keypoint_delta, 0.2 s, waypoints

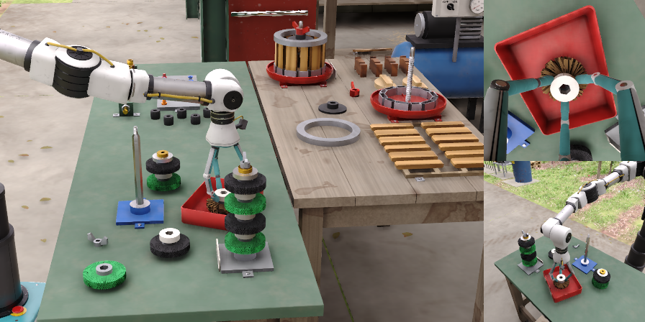R -48 895 1806, 0 100 0, 36 0 -93, 41, tips 0 -26 199, 24 14 199, -23 14 199. Base. Camera 947, 0 41 91, 100 0 0

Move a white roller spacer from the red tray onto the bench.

R478484469502500485497501515t500513496i483490494m518489494
